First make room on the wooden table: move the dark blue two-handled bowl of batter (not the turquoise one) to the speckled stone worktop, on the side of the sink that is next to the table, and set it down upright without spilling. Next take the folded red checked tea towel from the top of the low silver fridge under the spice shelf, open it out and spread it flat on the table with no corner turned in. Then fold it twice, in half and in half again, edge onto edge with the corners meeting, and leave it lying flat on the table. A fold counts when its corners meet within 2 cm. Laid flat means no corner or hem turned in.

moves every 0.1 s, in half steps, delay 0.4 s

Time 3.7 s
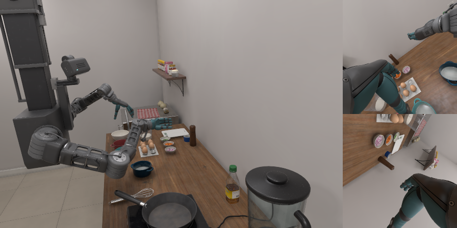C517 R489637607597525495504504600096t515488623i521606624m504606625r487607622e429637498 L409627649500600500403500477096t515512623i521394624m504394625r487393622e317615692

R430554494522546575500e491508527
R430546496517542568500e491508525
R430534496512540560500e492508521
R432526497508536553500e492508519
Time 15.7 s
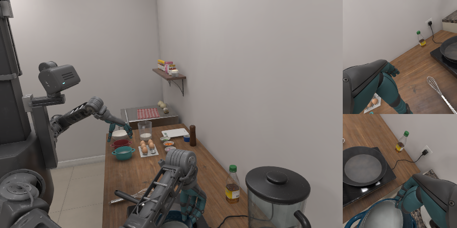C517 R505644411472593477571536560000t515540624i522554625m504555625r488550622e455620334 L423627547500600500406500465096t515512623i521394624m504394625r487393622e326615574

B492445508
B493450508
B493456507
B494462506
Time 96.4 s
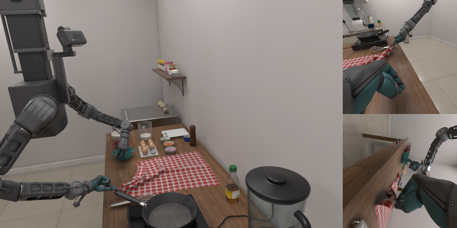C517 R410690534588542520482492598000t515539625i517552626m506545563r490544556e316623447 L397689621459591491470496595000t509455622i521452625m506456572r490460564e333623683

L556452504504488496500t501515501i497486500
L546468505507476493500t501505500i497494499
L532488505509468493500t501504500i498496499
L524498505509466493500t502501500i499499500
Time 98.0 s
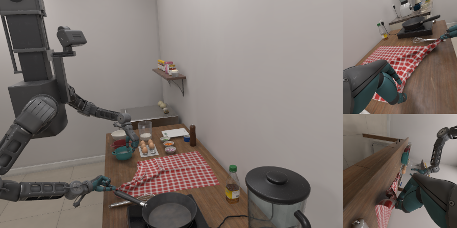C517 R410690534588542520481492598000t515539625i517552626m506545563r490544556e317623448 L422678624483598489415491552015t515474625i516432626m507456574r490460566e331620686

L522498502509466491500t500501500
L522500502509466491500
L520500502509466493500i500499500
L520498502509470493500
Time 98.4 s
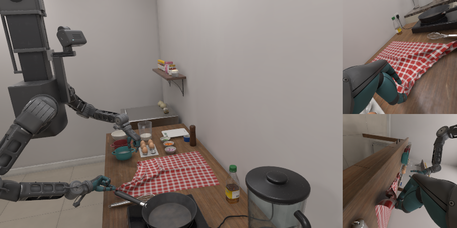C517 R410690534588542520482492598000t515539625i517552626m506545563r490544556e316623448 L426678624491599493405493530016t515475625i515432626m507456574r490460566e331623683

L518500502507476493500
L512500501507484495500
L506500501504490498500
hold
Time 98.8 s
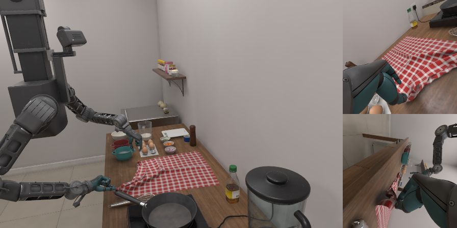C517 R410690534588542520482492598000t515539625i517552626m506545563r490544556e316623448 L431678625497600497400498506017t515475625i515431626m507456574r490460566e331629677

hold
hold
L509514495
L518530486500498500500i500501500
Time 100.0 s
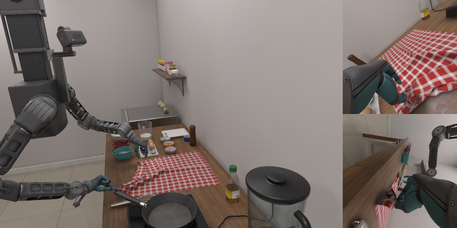C517 R410690534588542520482492598000t515539625i517552626m506545563r490544556e316623448 L440693619497600500400497492016t515475625i515432626m507456574r490460566e338639663

L500530500
L500526500
L500514500
hold
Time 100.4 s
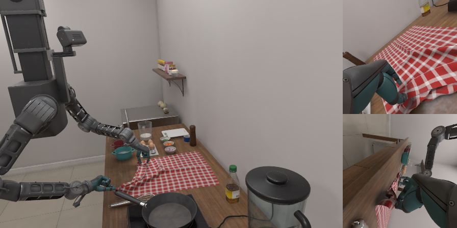C517 R410690534588542520482492598000t515539625i517552626m506545563r490544556e316623448 L442700618497600500400497491016t515474625i515432626m507456574r490460566e339641660

L500500500
hold
hold
hold
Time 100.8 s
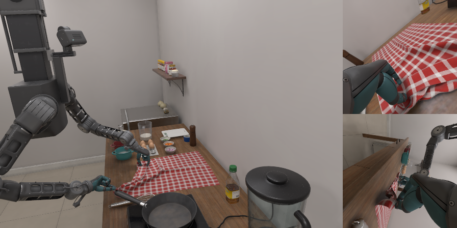C517 R410690534588542520482492598000t515539625i517552626m506545563r490544556e316623448 L442703618497600500400497491016t515474625i515432626m507456574r490460566e339641659

L500502500t500495500i500506500
hold
Lt500495500i500506500
Lt500495500i501506500
Lt500495500i501506500
Lt500495500i501507500
Lt500495500i501506500
L500498500t500495500i501507500
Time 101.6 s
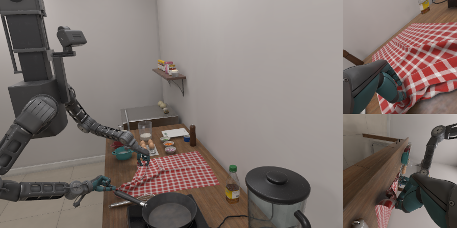C517 R410690534588542520482492598000t515539625i517552626m506545563r490544556e316623448 L442704618497600500400497491008t515470625i515437626m507456574r490460566e339641659

Lt500495500i501507499
L500498500t500494500i501507498
L500498500t500494500
Lt500493499i500504499
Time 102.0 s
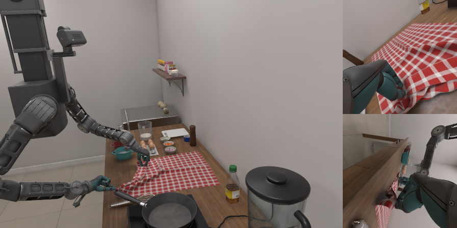C517 R410690534588542520482492598000t515539625i517552626m506545563r490544556e316623448 L442704618497600500400497491000t515464625i516444626m507456574r490460566e339641659

Lt500493499i500501500
Lt501483493i502515494m500500499r500500499
Lt504471486i506528486m500500497r500500497
Lt505463479i508537478
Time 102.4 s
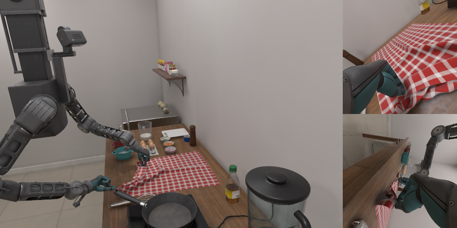C517 R410690534588542520482492598000t515539625i517552626m506545563r490544556e316623448 L442703618498600500400497491000t515460626i517449626m507456574r490460566e339641659

Lm500500497r500500497
Lt507465480m500500497r500500497
L500498500m500500497
L494488499m500500497r500500497e499494512
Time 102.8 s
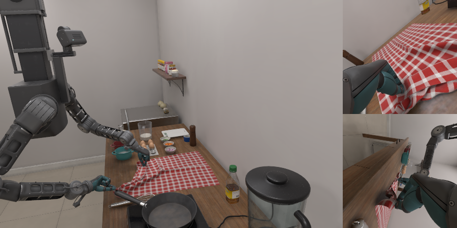C517 R410690534588542520482492598000t515539625i517552626m506545563r490544556e316623448 L442703618498600500400497491000t514456624i517448626m507456572r490460564e339641659

L488474501m500500497
L480464500m500500497r500499497
L476460499m500500497
L480464498t511469484m500500497r500499498
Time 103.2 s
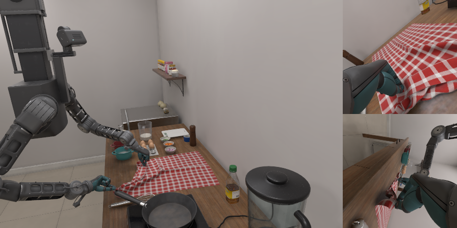C517 R410690534588542520482492598000t515539625i517552626m506545563r490544556e316623448 L442703618497600500400497491000t510455623i517450625m507456568r490460561e339641660

L486474500t506511505i497485506m500500499r500499500
L492486499m500501503r500500503
Lt511474485i505520486m500502505r500501505
Lt511475486i505521487m500501500r499500500
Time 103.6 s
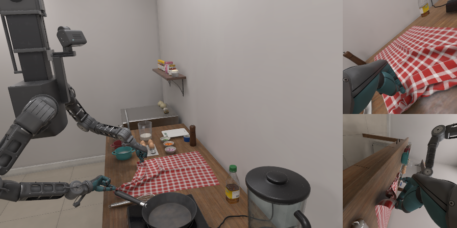C517 R410690534588542520481492598000t515539625i517552626m506545563r490544556e317623447 L437695617498600500400498491000t509446619i519464619m506455565r490459557e336639664

Lt508484493i503511493m500500497r500499497
Lt508491496i502503498m500500498r500500498
L500500498500506500500t506501500i500495502m500501501r500501501
L500500498500514500500t505517504i499479506m500503505r500501505
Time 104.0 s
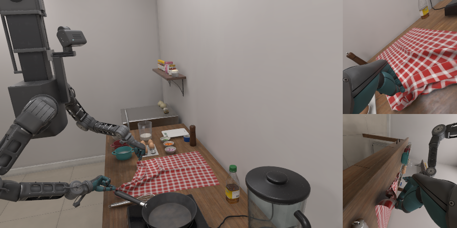C517 R410690534588542520481492598000t515539625i517552626m506545563r490544556e317623448 L436693617498600500400498491000t508447620i519464619m506456567r490459561e335639664

L502500500500522500500t502528505i498473505m500501505r500502507
L502498500500528500500t503527505i499469505m500499504r500500506
L502498498500532500500t504519503i498478502m500500505r500500504
L500498496498536500500t503507500i499491500
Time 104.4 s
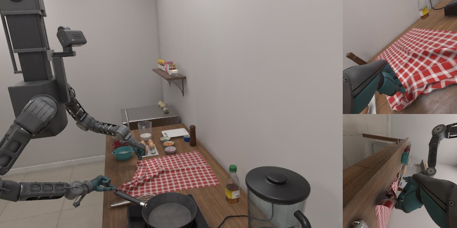C517 R410690534588542520482492598000t515539625i517552626m506545563r490544556e316623448 L436693617498600500400498494000t508448620i519462620m506455566r490459559e336638665

L500500496498538500500i499498500
L502500498498538500500
L500500498500536500500t501500500i499501500
L500498498500536500500
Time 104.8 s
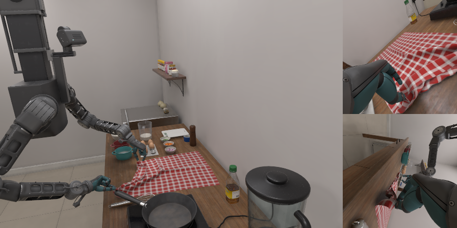C517 R410690534588542520481492598000t515539625i517552626m506545563r490544556e316623448 L436693617498600501401497514017t512476625i517431625m506456573r490460566e337634670

L500498498500538500500
L502500498498538500500t501499500i499501501
L502500496498536500500
L500500498498536500500
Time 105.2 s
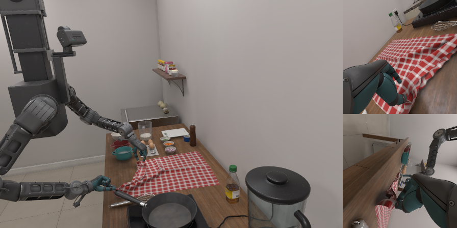C517 R410690534588542520481492598000t515539625i517552626m506545563r490544556e316623448 L437692616498600501408498540018t514477624i516430625m506457574r490460566e341630675

L500498498498538500500
L500498498500538500500
L500498496500538500500
L500500496498538500500
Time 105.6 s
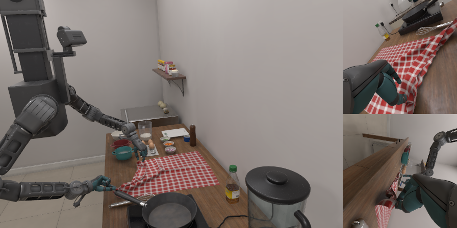C517 R410690534588542520482492598000t515539625i517552626m506545563r490544556e316623448 L437692616498600501422498562018t514476624i515430626m506457574r490460566e345626677

L502500498498538500500
L502500498500536498500
L500498498500536498500
L500498496500538500500
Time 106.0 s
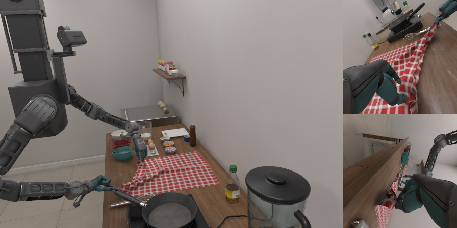C517 R410690534588542520482492598000t515539625i517552626m506545563r490544556e316623448 L437692615499600501441499581017t514476624i515431626m506457574r490460566e350623678

L502500498500538500500
L502500498500536500500
L500500498500534500500
L500498498500530500500
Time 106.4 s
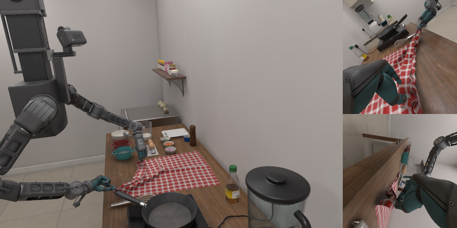C517 R410690534588542520482492598000t515539625i517552626m506545563r490544556e316623448 L437692615500600501461500592017t514476624i515431626m506457574r490460566e353623676

L502498498500522500500e521492492
L500500500500514500500
L500500500500508500500
hold
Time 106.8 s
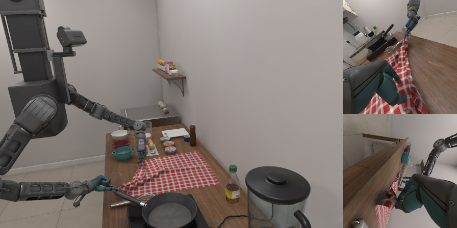C517 R410690534588542520482492598000t515539625i517552626m506545563r490544556e316623448 L438692614500600500489500599017t514476624i515431626m506457574r490460566e360623673

L500500500
hold
L500502502
L500514502
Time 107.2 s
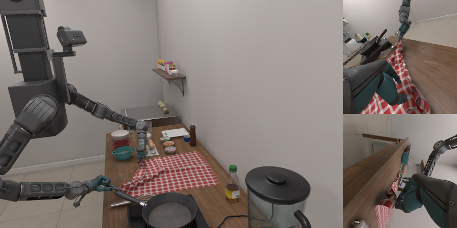C517 R410690534588542520482492598000t515539625i517552626m506545563r490544556e316623448 L438691614500600500499500600017t514476624i515431626m506457574r490460566e362622672

L502528502
L502538502
L502540502
L502534502
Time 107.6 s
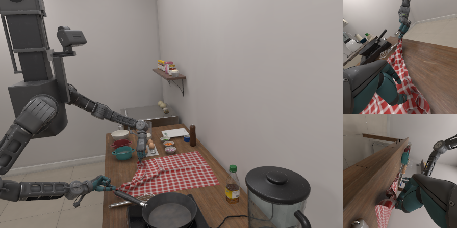C517 R410690534588542520482492598000t515539625i517552626m506545563r490544556e316623448 L438692614500600500499500600017t514476624i515431626m506457574r490460566e362622672

L502526502
L500522502
L500520500
hold
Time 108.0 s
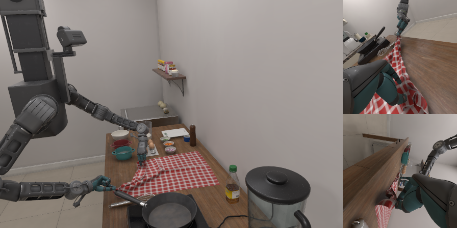C517 R410690534588542520482492598000t515539625i517552626m506545563r490544556e316623448 L438699615500600500498500600017t514476624i515431626m506457574r490460566e362625669

L500504498
hold
hold
Li500500499
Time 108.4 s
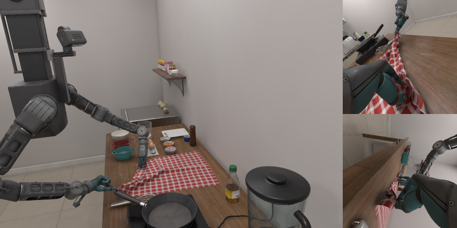C517 R410690534588542520482492598000t515539625i517552626m506545563r490544556e316623448 L438704615500600500499500600017t514476624i515431626m506457574r490460566e363626667

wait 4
Li500500501
hold
L500502500
hold
hold
Li499500499
hold
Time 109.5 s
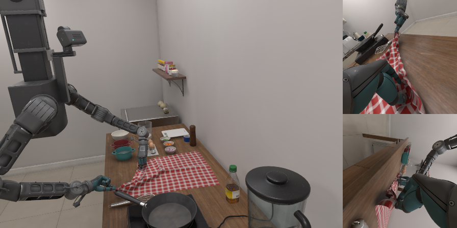C517 R410690534588542520481492598000t515539625i517552626m506545563r490544556e316623448 L438704615500600500498500600017t514476624i515431626m506457574r490460566e363626667

Lt501500500
hold
hold
hold
Li500500501
hold
L500502500
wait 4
Li500500499
L500500500
hold
hold
hold
Li500500501
hold
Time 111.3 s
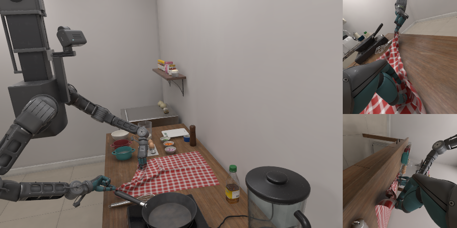C517 R410690534588542520482492598000t515539625i517552626m506545563r490544556e316623448 L438704615500600500499500600017t515476624i515431625m506457574r490460566e363626667

hold
hold
L498502500
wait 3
Li499500499
Lt500495500i500506500
hold
Lt500495500
Lt500495500i501507500
Lt500495500i501507500
Lt500495500i501508500
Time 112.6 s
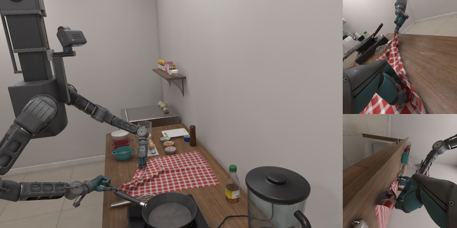C517 R410690534588542520482492598000t515539625i517552626m506545563r490544556e316623448 L438704615500600500499500600014t515474625i515433626m506457574r490460566e362626667

L500502502t500494500i501509499
Lt500494500i501510499
Lt500492499i500505498
Lt500493499i500502499
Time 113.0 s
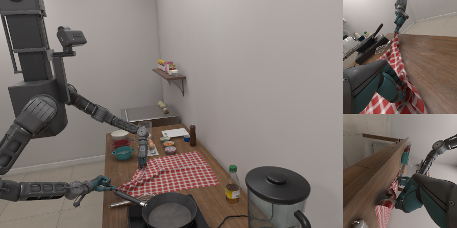C517 R410690534588542520482492598000t515539625i517552626m506545563r490544556e316623448 L438704615500600500499500600007t515469625i516439627m506457574r490460566e362626667

Lt500492499
Lt500493499
Lt501491497i502510497r500500499
Lt502478491i504524491m500500497r500500497
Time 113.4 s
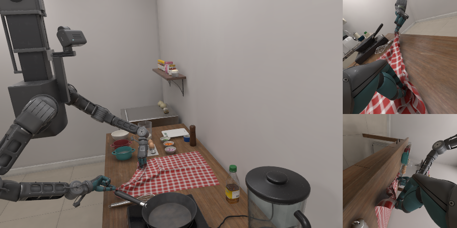C517 R410690534588542520482492598000t515539625i517552626m506545563r490544556e316623448 L438704615500600500499500600000t515465625i516443627m506457574r490460566e362626667

Lt504466483i507536482
Lt505464481i507536479m500500497r500500497
Lm500500497r500500497
Lm500500497r500500497
L500504500m500500497r500500497
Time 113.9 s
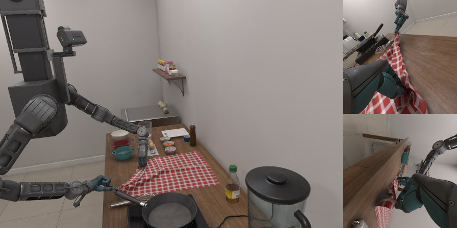C517 R410690534588542520481492598000t515539625i517552626m506545563r490544556e316623448 L439704615500600500498500600000t515460624i518446626m506457572r490460564e363626667

Lm500500497r500499497
Lm500500497
L500502500m500500497r500499497
Lm500500497
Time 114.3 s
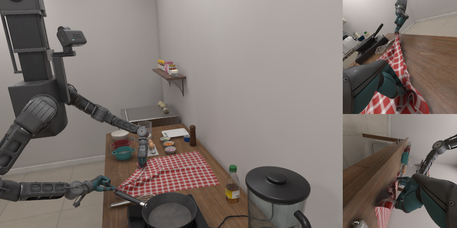C517 R410690534588542520481492598000t515539625i517552626m506545563r490544556e316623448 L438704615500600500498500600000t514460624i516446626m506457569r490460560e362626667

L500500500m500499498r500499498
Lm500499498
Lr500499499
Lm500499499
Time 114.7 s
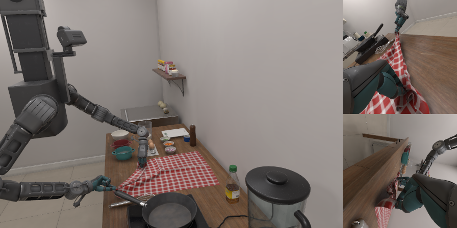C517 R410690534588542520482492598000t515539625i517552626m506545563r490544556e316623448 L438704615500600500498500600000t514460624i516446626m506456565r490458557e363626667

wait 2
L492492499
L484480498
L478468498
L478462498
L482466498
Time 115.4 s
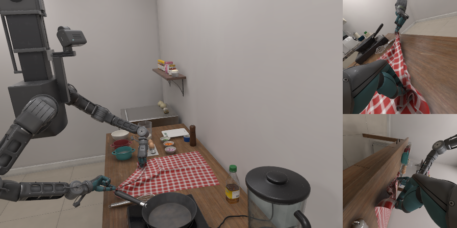C517 R410690534588542520482492598000t515539625i517552626m506545563r490544556e316623448 L438703615500600500498500600000t514460624i516446626m506455563r490457555e362626668

L486476500
L492486499
hold
hold
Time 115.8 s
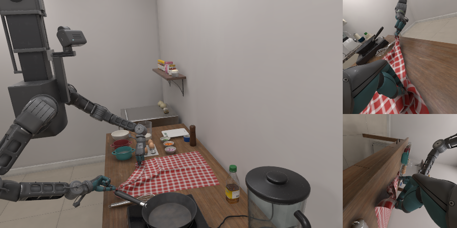C517 R410690534588542520481492598000t515539625i517552626m506545563r490544556e317623448 L434697615500600500498500600000t514460624i516446626m506455563r490457555e358624673

hold
hold
R514488504502500500500 L497486506500498500500
R529474507 L493470511500494500500
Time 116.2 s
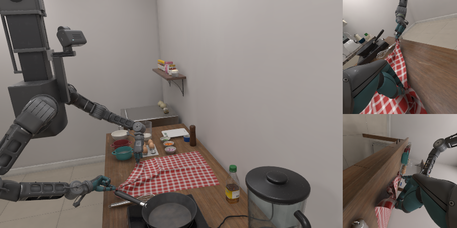C517 R410690534588542520481492598000t515539625i517552626m506545563r490544556e316623448 L433694615500600500498500600000t514460624i516446626m506455563r490457555e357623674

R547458511504502500500 L488452517500490500500
R557448514504502500500 L482440520500488500500
R565440517504502502500 L479432524500486500500
R569438518506502503500 L479430526500486502500
R569438516506502501500 L479430524500486502500
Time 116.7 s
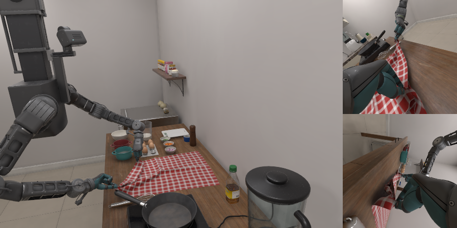C517 R415685535588542520482491598000t515539625i517552626m506545563r490544556e322624445 L431689616500600500495500600000t514460624i516446626m506455563r490457555e355621677

R561444515504502500500 L473434523500486502500
R531468509502502500500 L458460518497486508500
R498498502 L441492510496488516500e463474526
R458534493498500500500 L430526500496492520500
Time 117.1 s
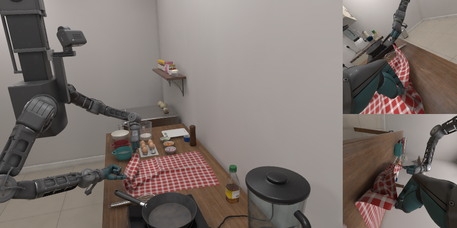C517 R427674538588543520483487598000t515539625i517552626m506545563r490544556e334624440 L428676621500600500486500599000t514460624i516446626m506455563r490457555e349616683

R439552487496498498500 L432546495496496522500
R431560484494496497500 L437558491496498522500
R429560484 L437558491496498522500
R433558485494498499500 L439556491496498520500
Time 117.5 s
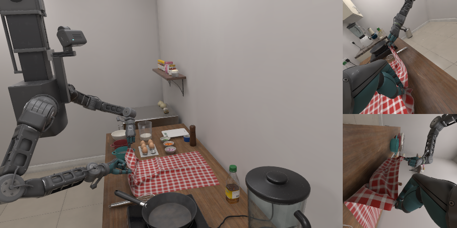C517 R431669540588543520485486598000t515539625i517552626m506545563r490544556e343623437 L418670623493600499477500597000t514460624i516446626m506455563r490457555e342610690

R437554487 L443552492496498518500
R453542491496498500500 L456540493496498514500
R467530492 L470528495499500510500
R484514496
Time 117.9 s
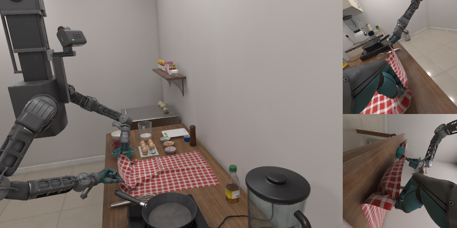C517 R416683536588542520482490598000t515539625i517552626m506545563r490544556e323624444 L402683621477597495475499597000t514460624i516446626m506455563r490457555e336612690

R496506498498500500500 L496504498500500502500
R500500500 L500500500
hold
hold
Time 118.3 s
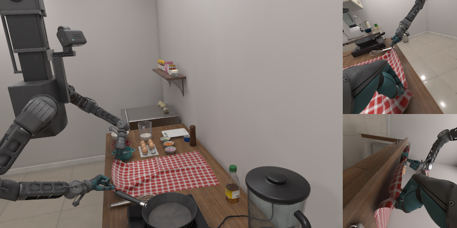C517 R408689534588542520482492598000t515539625i517552626m506545563r490544556e316623448 L395689620470595493475499597000t514460624i516446626m506455563r490457555e334614689

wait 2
R500502500 L498502500
R490510499500500498500 L490510499
R482520498500500496500 L480522498
R472530495503500494500 L472530499
R470532495503500492500 L470534499
